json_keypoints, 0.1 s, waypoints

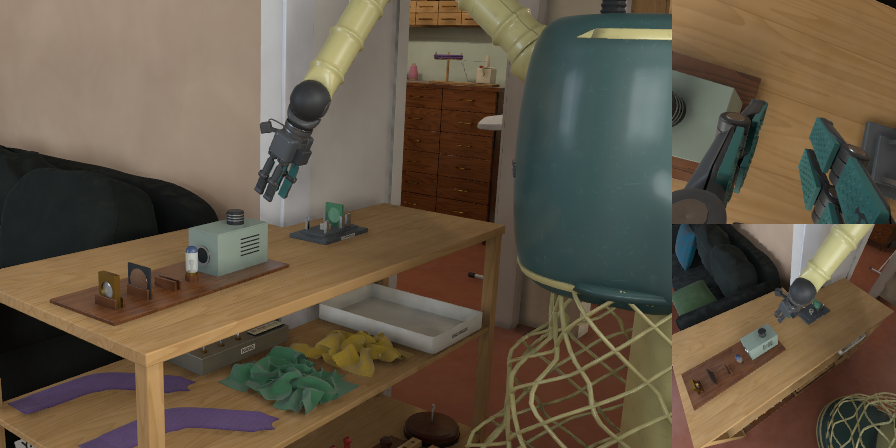R 728 -191 902, 40 -20 -89, -43 -90 0, 40. Base. Camera 282 1478 1230, 17 -96 -23, -98 -18 3
{"arm": {"points": [679.5, -167.3, 1009.6, 741.0, -163.6, 902.3, 715.0, -218.1, 902.4]}, "base": [0.0, 0.0, 0.000]}

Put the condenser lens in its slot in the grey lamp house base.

{"arm": {"points": [707.8, -101.2, 1009.5, 769.7, -97.4, 902.4, 743.3, -151.7, 902.3]}, "base": [0.2, 0.0, 0.001]}
